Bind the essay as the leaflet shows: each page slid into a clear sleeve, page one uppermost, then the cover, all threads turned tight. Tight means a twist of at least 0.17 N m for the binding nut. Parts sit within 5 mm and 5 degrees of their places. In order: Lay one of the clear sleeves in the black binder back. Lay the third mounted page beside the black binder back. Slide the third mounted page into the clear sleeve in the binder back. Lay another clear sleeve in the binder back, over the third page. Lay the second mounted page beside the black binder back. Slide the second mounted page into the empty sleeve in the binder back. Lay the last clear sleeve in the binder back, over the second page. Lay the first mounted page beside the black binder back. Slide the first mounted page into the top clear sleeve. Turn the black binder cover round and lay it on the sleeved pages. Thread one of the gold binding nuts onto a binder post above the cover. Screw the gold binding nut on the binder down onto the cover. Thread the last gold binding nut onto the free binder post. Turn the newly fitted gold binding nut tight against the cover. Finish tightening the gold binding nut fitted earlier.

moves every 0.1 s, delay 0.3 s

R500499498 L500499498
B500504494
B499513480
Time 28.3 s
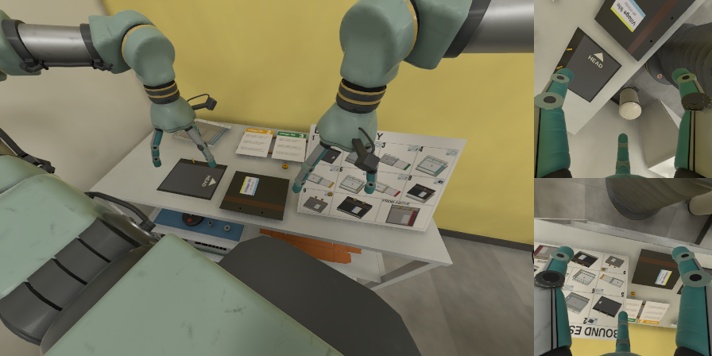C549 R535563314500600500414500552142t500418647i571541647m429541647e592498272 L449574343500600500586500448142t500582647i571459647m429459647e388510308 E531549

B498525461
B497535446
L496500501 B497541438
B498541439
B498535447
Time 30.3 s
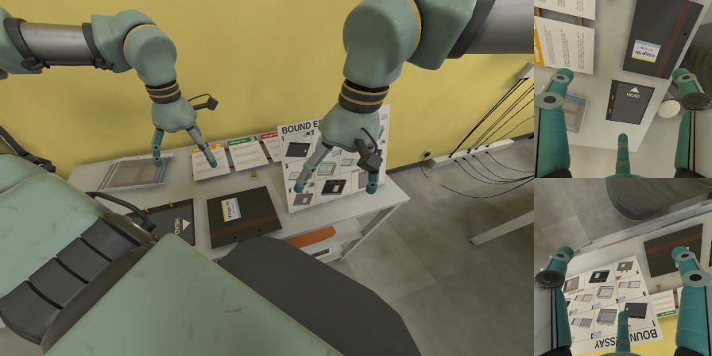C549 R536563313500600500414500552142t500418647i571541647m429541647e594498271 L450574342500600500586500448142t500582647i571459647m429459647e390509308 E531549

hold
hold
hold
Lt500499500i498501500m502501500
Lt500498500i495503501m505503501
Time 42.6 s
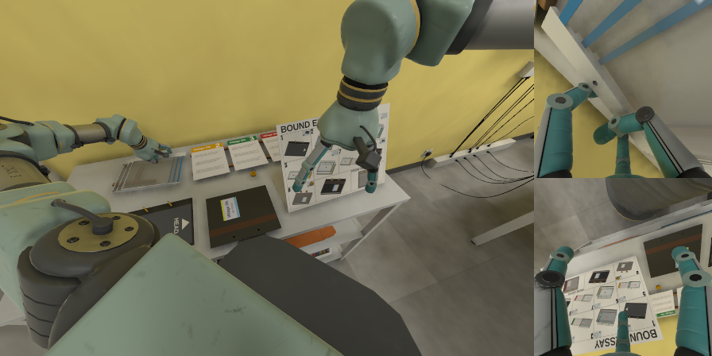C549 R535562313500600500414500552142t500418647i571541647m429541647e592498272 L383631395493592539516539409055t500472602i534480646m466480647e380545309 E531549

L500496504
L500485505m500501501
L504475505
L518470512499499500500
L536474520499497500500
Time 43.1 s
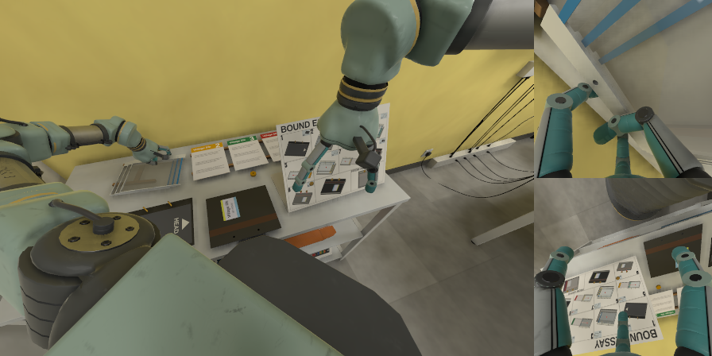C549 R535562314500600500414500552142t500418647i571541647m429541647e592498272 L384631393493592539516539409055t500472602i534480646m466480647e379544307 E531549

L555483529498495499500
L566490534498494500500
L571493537498493500500
L571494537498494500500
L568494534498494499500e547521546
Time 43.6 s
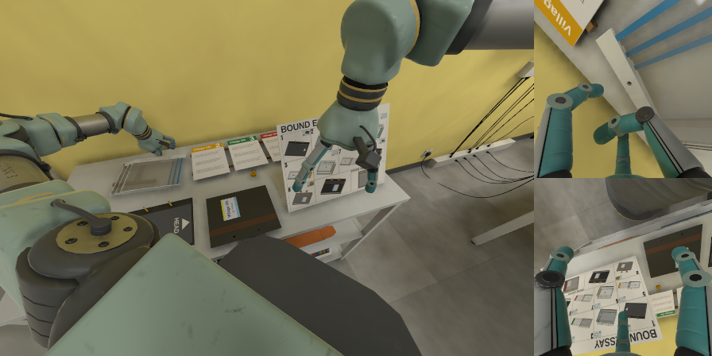C549 R535562314500600500414500552142t500418647i571541647m429541647e592498272 L393622399493593537519538409055t500472602i534480646m466481647e382546312 E531549

L562494531499495499500e548513544
L551495525499495500500e543509535
L538495519
L523497510
L512497504500499500500
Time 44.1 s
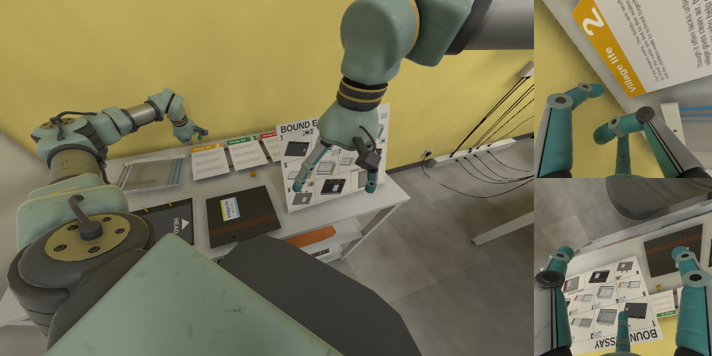C549 R535562313500600500414500552142t500418647i571541647m429541647e592498272 L420621414491594533527534410055t500472602i534480646m466481647e398555329 E531549

L504498500
hold
hold
hold
L501506498
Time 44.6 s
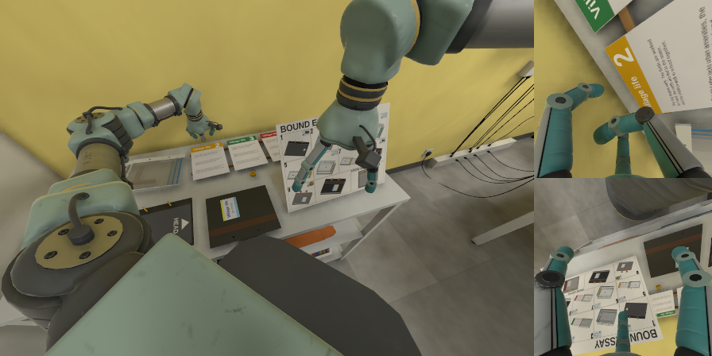C549 R535562313500600500414500552142t500418647i571541647m429541647e592498271 L430620419490594532530534411055t500472602i534480646m466481647e406556336 E531549

L501515498
L501522497500501501500
L501524497
L501521498
L501517497
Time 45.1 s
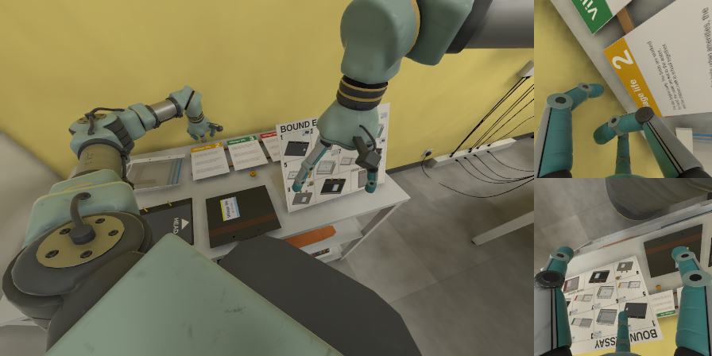C549 R535562313500600500414500552142t500418647i571541647m429541647e592498272 L430623419490594532530534411055t500472602i534480646m466481647e407557336 E531549

L502510493
L504504488
L505500484
L505499483
L505498482
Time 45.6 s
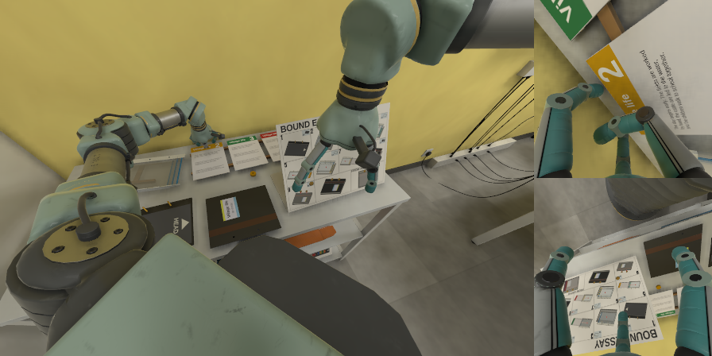C549 R535562313500600500414500552142t500418647i571541647m429541647e592498271 L431631418489594532529534410055t500472602i534480646m466481647e408561336 E531549

L505498483
L506498483
L505498484
L503498487
L502498493
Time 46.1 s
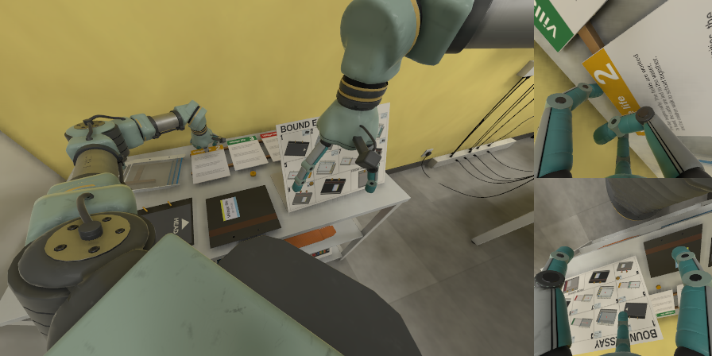C549 R535562313500600500414500552142t500418647i571541647m429541647e592498272 L433631411489594533529534411055t500472602i534480646m466481647e404560333 E531549

L500498499
L499496504
L499485505
L503473506
L521469513
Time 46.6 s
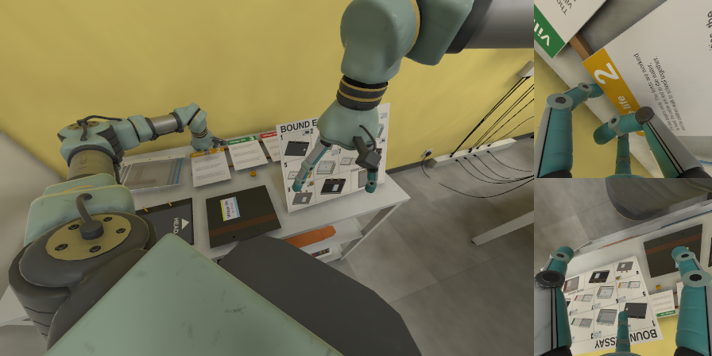C549 R535562313500600500414500552142t500418647i571541647m429541647e592498272 L434631408489594532529534410055t500472602i534480646m466481647e402559332 E531549

L540474523
L560483534
L568489539
L570492539
L565493536
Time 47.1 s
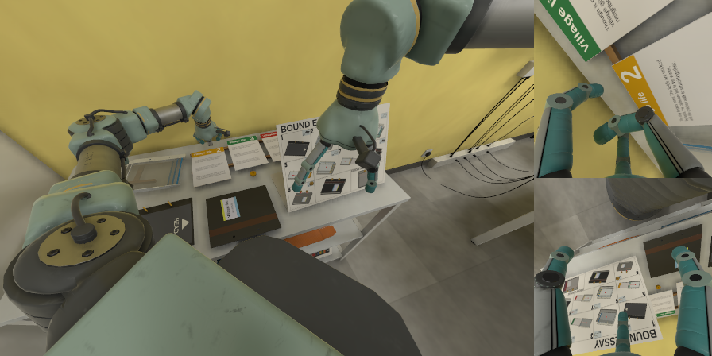C549 R535562313500600500414500552142t500418647i571541647m429541647e592498272 L441622414490594532529534410055t500472602i534480646m466481647e406558335 E531549

L553493529
L540494521
L524495512
hold
hold
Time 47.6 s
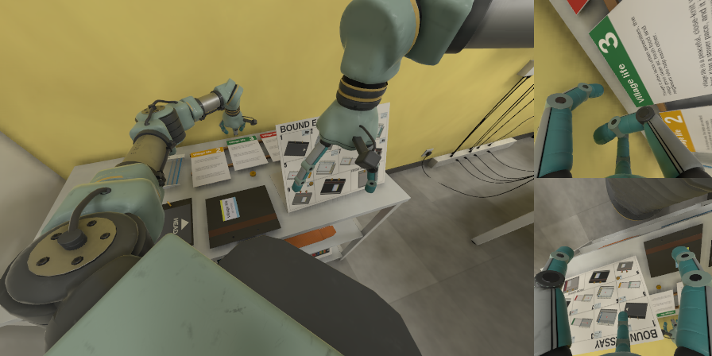C549 R535562313500600500414500552142t500418647i571541647m429541647e591498271 L466620429489594532529533410055t500472602i534480646m466481647e435559348 E531549

hold
L501498498
L501498498
L501502498
L501510498501500500500
L501518498
